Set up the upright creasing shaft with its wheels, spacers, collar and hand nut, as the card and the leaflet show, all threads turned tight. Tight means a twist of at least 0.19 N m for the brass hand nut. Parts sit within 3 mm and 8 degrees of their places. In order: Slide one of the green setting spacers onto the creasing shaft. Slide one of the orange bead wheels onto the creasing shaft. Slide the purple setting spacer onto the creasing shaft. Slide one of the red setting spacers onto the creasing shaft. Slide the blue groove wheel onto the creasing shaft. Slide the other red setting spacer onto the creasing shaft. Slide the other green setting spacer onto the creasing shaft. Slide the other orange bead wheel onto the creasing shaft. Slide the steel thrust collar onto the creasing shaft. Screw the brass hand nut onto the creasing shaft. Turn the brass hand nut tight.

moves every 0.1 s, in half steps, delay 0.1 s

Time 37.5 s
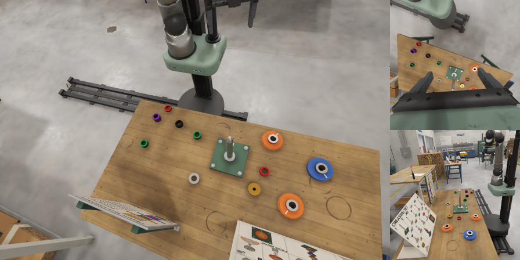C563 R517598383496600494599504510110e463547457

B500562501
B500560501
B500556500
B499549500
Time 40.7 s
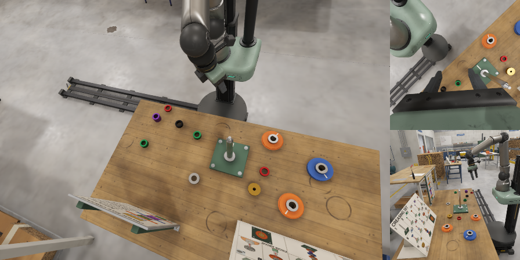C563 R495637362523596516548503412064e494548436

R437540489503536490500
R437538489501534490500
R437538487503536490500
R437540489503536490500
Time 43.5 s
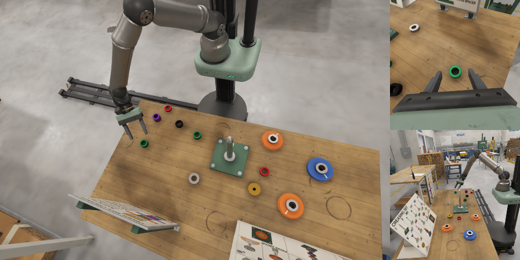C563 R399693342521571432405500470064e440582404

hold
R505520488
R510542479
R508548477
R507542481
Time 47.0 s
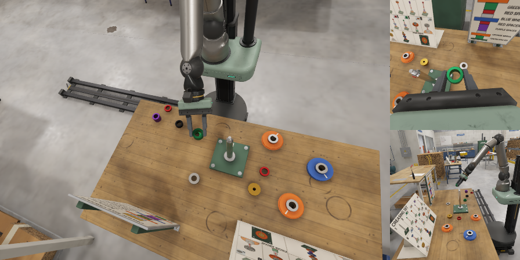C563 R481648319496571429400499504038e490550430

R529484490498504498500e479500508
R531486494e488498505
R533486494500502500500
R547486490500504500500
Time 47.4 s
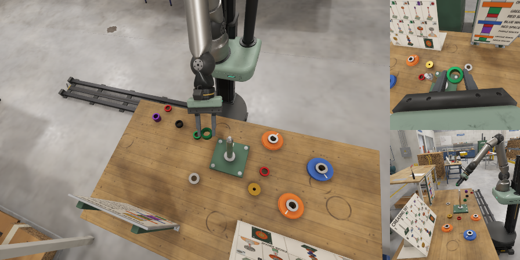C563 R487646317495571429400500507038e488549431

R569484485500508500500
R575486484500510500500
R567494487500508500500
R545500491
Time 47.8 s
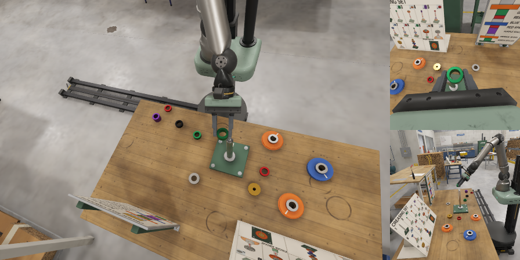C563 R502643314491571430401500513038e491550428

R520498496
R504498498500500500500
hold
hold
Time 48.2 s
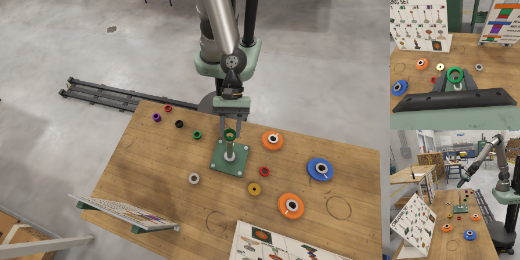C563 R505643314491571430401500513038e491550427

hold
hold
R498500502
hold
R498500500
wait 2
R502520502
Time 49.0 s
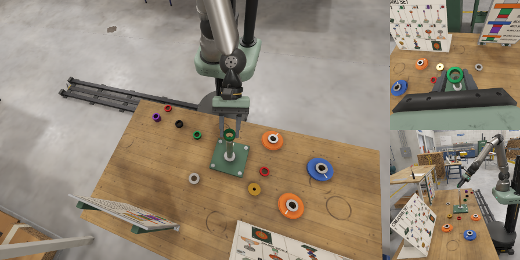C563 R505643314491571430401500513038e491550427

R502538502
R502540500
R500534502
R500534500
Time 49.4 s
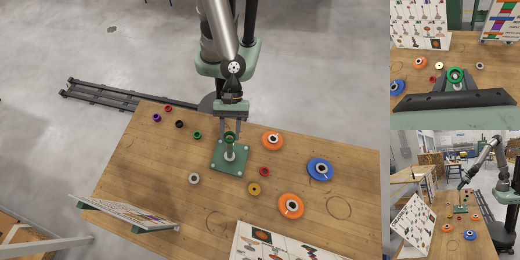C563 R505650314491571430401500513038e490552422

R500540500
R500558500
R500576500
R500586500
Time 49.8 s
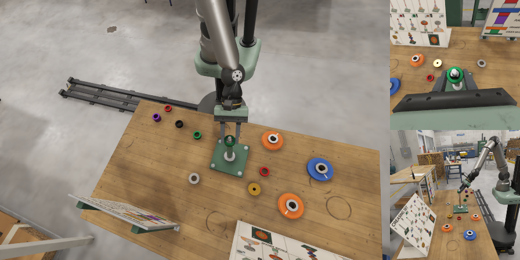C563 R505662314490571430401500513038e487556412

R500586500
R500586500
R500588502
R500584502e467560433
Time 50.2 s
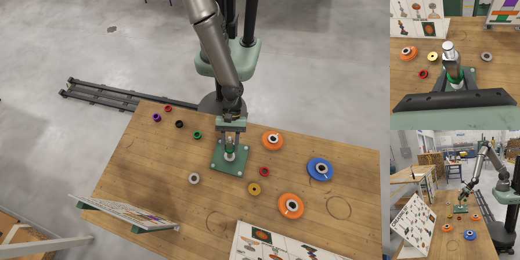C563 R505681314491571430401500513038e480567396

R500578500e470560440
R500560500e481548454
R500540502e490532471
R500522502e495518484
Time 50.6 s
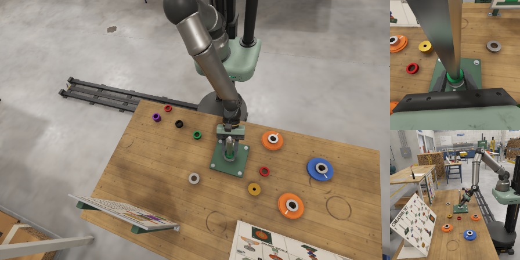C563 R505696314491571430401500513038e476578385

R500510500502500500518e496508494
Re500502500
R500502502
hold
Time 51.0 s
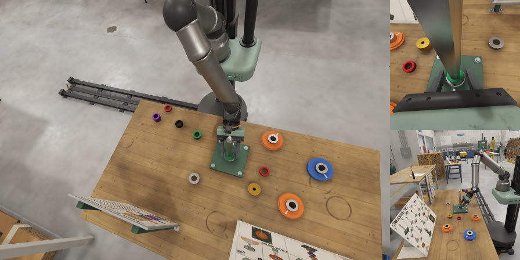C563 R505699314491571430401500513056e475579385

R500498500
hold
hold
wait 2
R504488524500500500512
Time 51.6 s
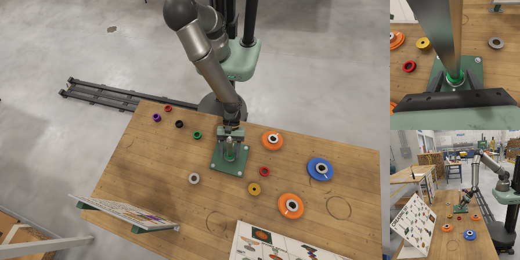C563 R505698314491571430401500513056e475579385

R512476549
R532472561498494500500
R554478558500488500500
R577484548502484500500e529482510
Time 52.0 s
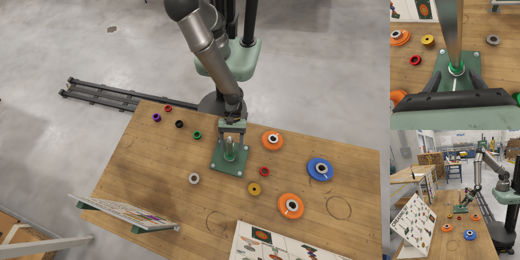C563 R510694325493571430401500510068e479572391

R594490535502480500500
R598494528500478500500
R600494528500476500500
R600494530500476500500
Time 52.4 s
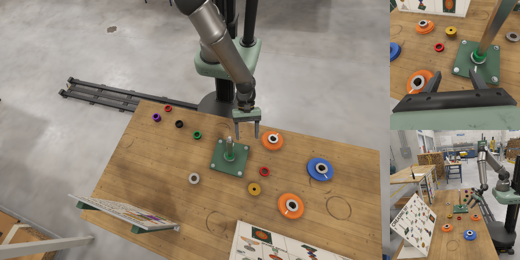C563 R531691333504571430400500494068e488571390

R598494527500476500500e535504493
R581496522502480500500
R559498516502486500500
R533498511500492500500
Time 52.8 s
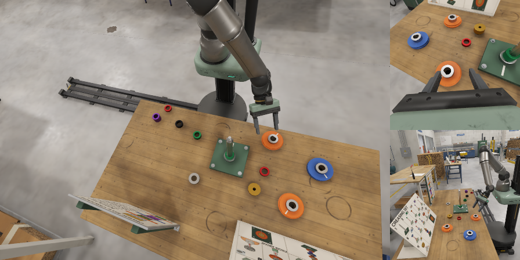C563 R550690338515572432402500478068e495571389

hold
hold
hold
R503520486
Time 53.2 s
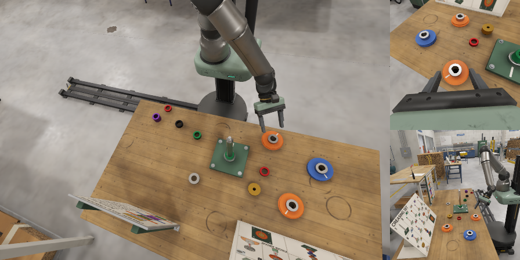C563 R553690339516572432403500476068e496572389

R506540472
R506546468
R508542475
R505534482
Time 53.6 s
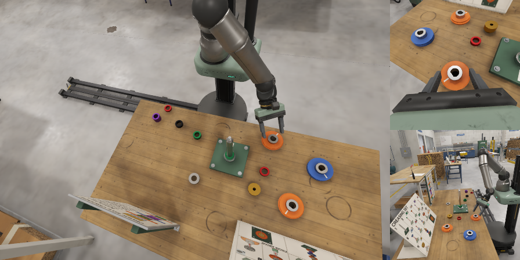C563 R554698334516572432403500476068e497581380

R503524488500500498460e494528477
R500510494500500498460
R500504494500500500460
hold
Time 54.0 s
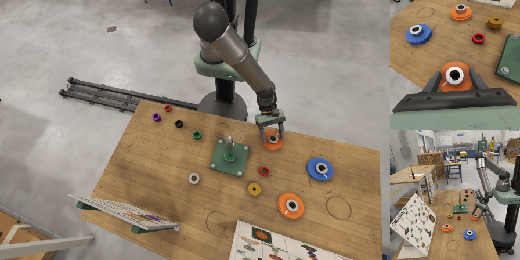C563 R554703331517572432403500476068e496584377

hold
hold
R500500500500500500460
R500500500500500500490
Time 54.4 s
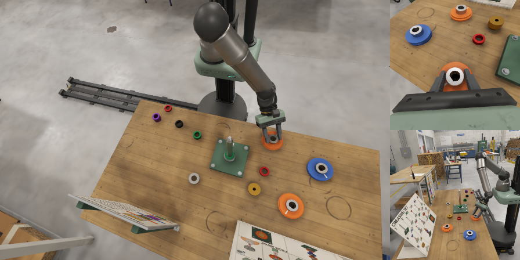C563 R555703331517572432403500476043e497584377

R500500500500500500490
R500500500500500500490
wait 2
R498470500
R494438498500498500500
R486414495500494500500
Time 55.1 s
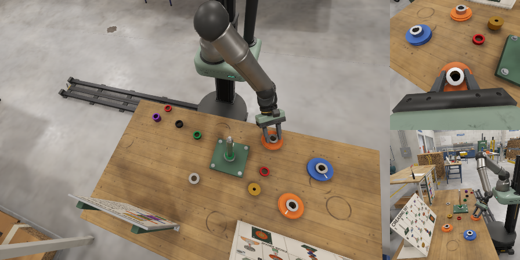C563 R554698331517572432403500476043e496578382

R479404492500490498500e472424580
R469400490498488500500e467426590
R463402487498486500500
R461402485500484500500
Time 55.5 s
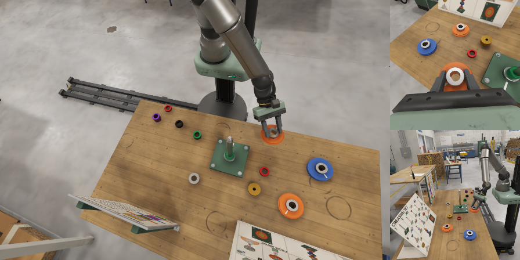C563 R549678329522572434405500468043e490562402

R457402485500484500500
R455404483500484500500
R451408482500484500500
R445412480498484500500
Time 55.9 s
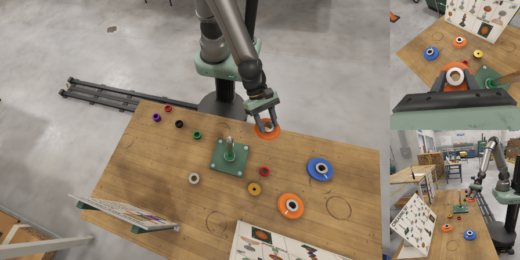C563 R539656326531572438410500456043e488552422

R440420477498484500500
R430436473498484500500
R424454470498484500500
R418472470500486498500
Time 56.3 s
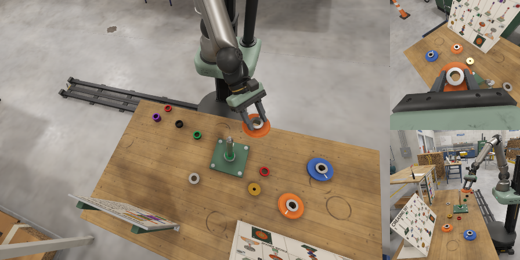C563 R525640321538572442416500445043e480551429

R422486472500486498500e453514484
R430496475500488500500
R443500480500492500500
R469500490498496500500
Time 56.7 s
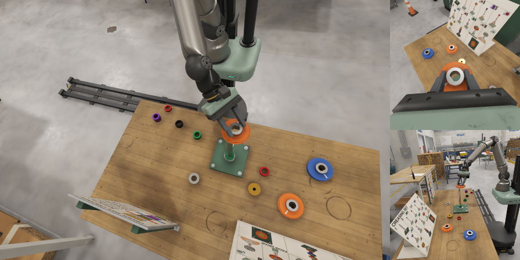C563 R508638315544572446422501437043e471554426

hold
hold
hold
hold
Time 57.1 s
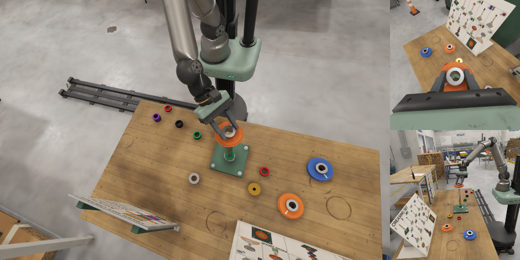C563 R506638314545571446423500436043e470554425

R500498500
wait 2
R502498500
hold
R500498500
hold
R500508500
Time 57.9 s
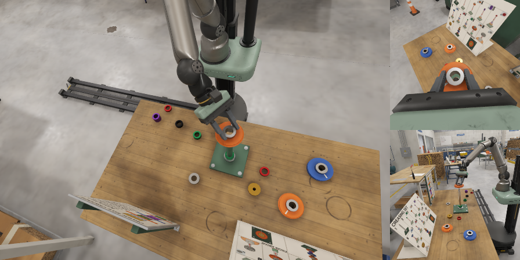C563 R506638314545571446423500436043e470554425

R500528500500498500500
R500540498
R500540500500498500500
R502534502
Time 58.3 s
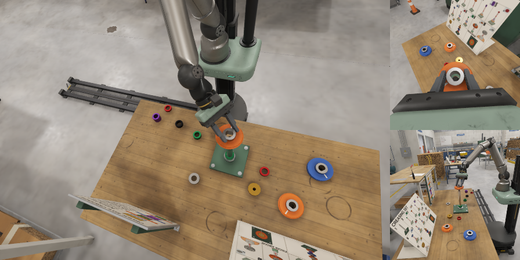C563 R506646314545571447424500435043e465557421

R500530500
R500536500
R498552500
R498568500
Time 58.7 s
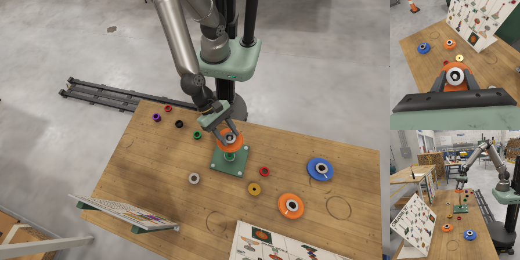C563 R506653314545572447424500435043e460561416

R498578500
R498584500
R498584500
R498582500
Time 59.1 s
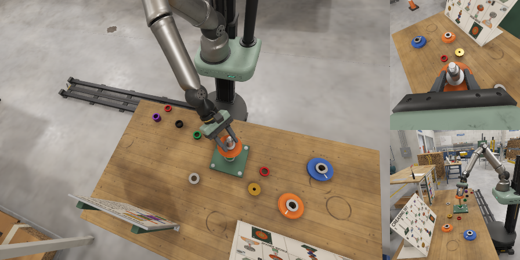C563 R507671314546571447424500435043e449573407

R500578500
R498566500
R498546500
R498528500
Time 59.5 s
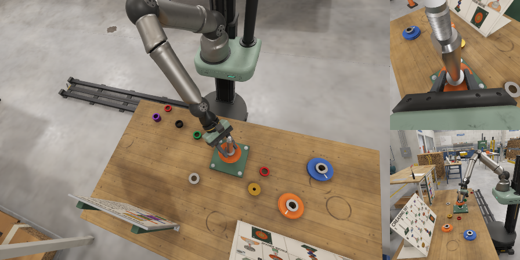C563 R507687314546571447424500435043e441585399

R500514500
R500506500500500500516
R500500500
R500498500
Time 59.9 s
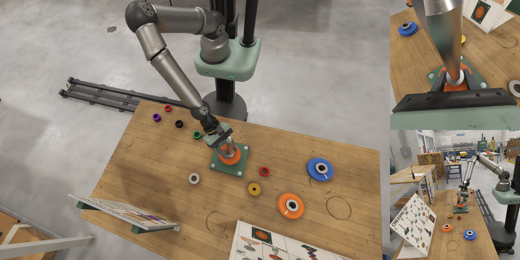C563 R506690314545571447424500435059e440587398

hold
hold
hold
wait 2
R482488521500500500504
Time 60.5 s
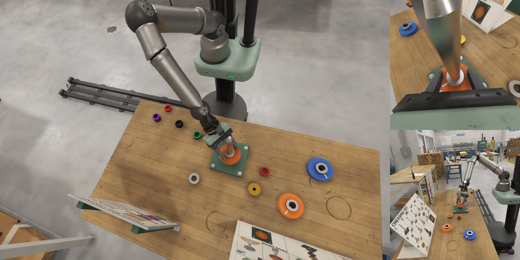C563 R506690314545571447424500435059e440587399

R463478539500502500500
R444476552500508500500
R434484553500516500500
R424494552500524500500
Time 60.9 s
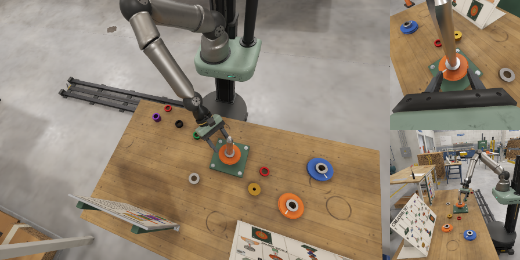C563 R493685326540571443418500442063e434582412

R418504548500532500500
R418508546500536500500e461508569
R418510546502536500500e463510569
R416510546502534500500e469508568
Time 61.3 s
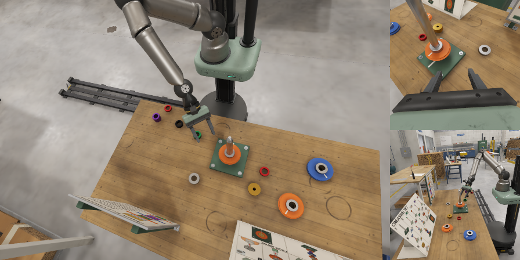C563 R477687335526572435407500463063e425583428

R416510546500534500500e475508566
R416510548500536500500e479508565
R416510548500536500500e483508563
R416508548500536500500e487506561
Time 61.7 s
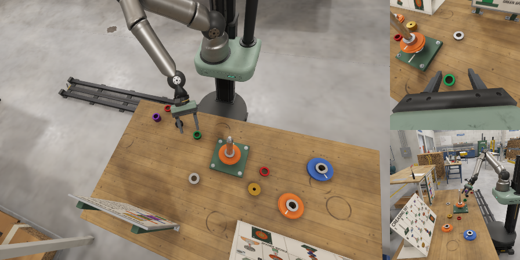C563 R458689346507572431401500490063e420585443

R416510548502536500500e490506557
R416510548502536500500e492508556
R416510548500536500500
R416510550500536502500
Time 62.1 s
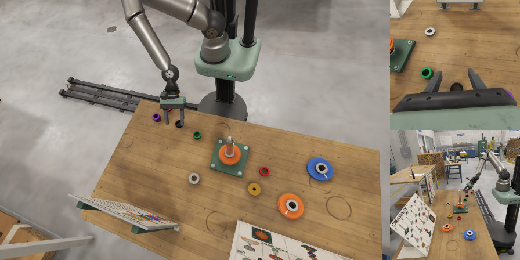C563 R439691356488572432402501518063e418587456

R416510550502536502500e501504546
R418508550502534500500
R420508548500534500500
R433508541500530500500
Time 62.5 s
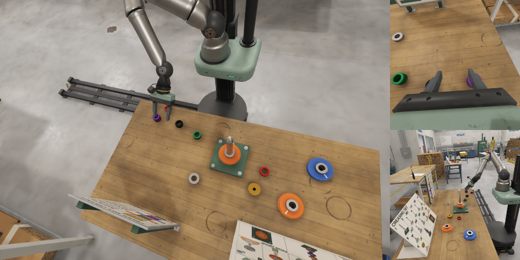C563 R420693368470572438410500543063e419587466

R450506530500522500500e500504522
R473502516e499504514
R494500506500504500500e500502504
R500500500
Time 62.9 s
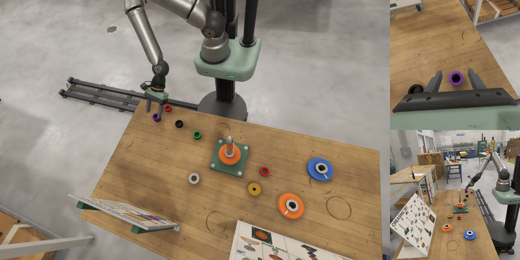C563 R413694372464572441415500553063e419588469

hold
R500504500
R500520500
R500538500
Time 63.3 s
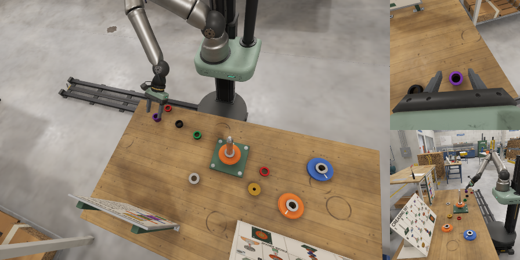C563 R413696372464572441415500553063e417590469

R500542500
R500534502e478540498
R500528502e482534503
R500522500500500500460e486526501
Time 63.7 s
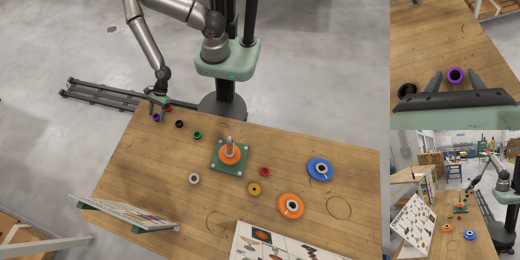C563 R413704372464572441415500553063e412599469

R500512498502498500460e494514496
R498502498502498500460e500502496
R498500498500500500462e500500498
hold
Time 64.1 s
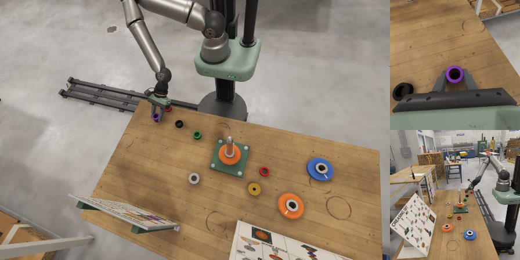C563 R413705372464573441415500552038e411601468

hold
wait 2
R502472498
R506444494
R521432482500498500500e539428483
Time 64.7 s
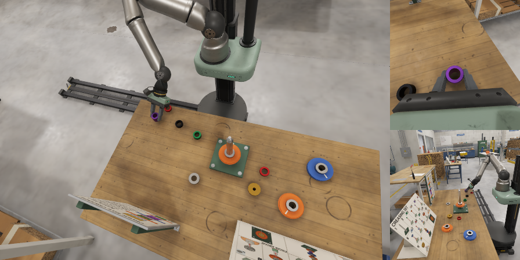C563 R414699371464573441415500552038e415594468

R533430464e542430471
R544432453500496500500e546430455
R552436448e548436449
R556438444500496500500e550440448
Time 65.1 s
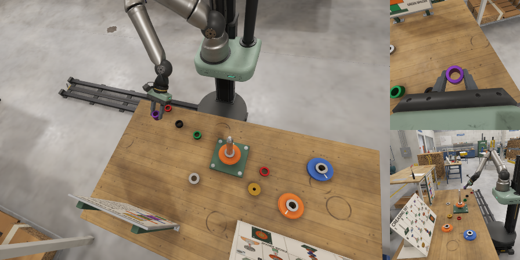C563 R425682360465573441413500550038e425578459

R558440444500496500500e556442450
R560442446500496500500
R562444447500494500500
R564444447498494500500e565454463
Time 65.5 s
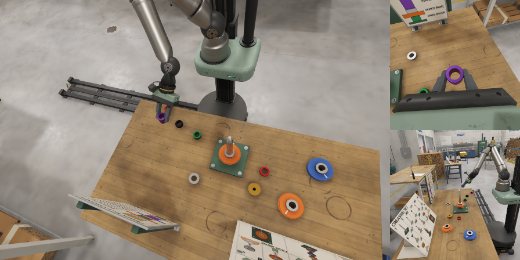C563 R437671349467573440412500547038e439565448

R568444449498496500500e563460469
R570448451500496500500e564464471
R572450453500494500500e564468473
R574452455e558474474
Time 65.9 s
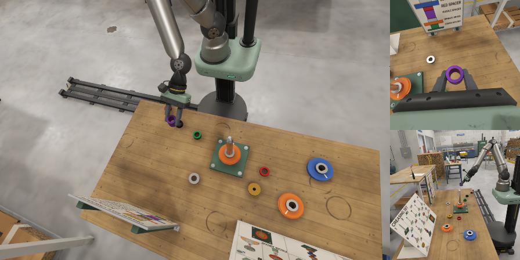C563 R452659338469572438410500544038e454557441

R575454458500496500500e548482476
R579458458500494500500e540488477
R583460462e530494474
R585464464500496500500
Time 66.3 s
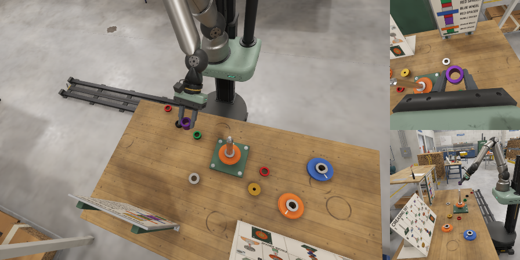C563 R470650329471572437409500542038e463554435

R585470466500494500500
R585476466
R583480466500496500500
R579486464500496500500e500518444
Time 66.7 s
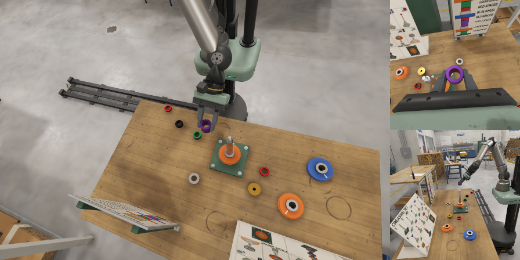C563 R489644322473573437408500538038e466555427

R573492463500496500500
R563498465
R550500472498498500500
R525500484498498500500
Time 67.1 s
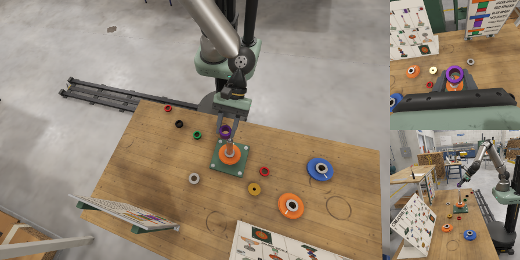C563 R504643314474572436407500537038e468559414

R506500496
hold
hold
R500516500
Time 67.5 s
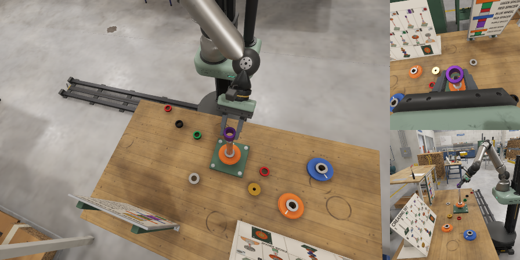C563 R504643314475572435407500536038e468559414

R500534500
R502538500
R500532502
R500532502
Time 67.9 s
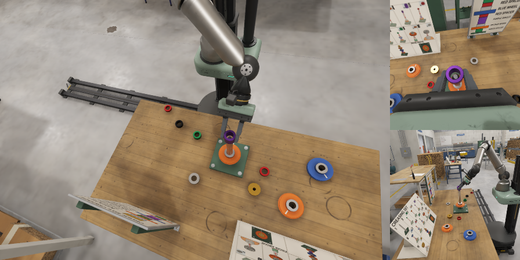C563 R505650314475572435407500536038e467562410

R500538500e488520475
R500554500
R500572500
R500580500
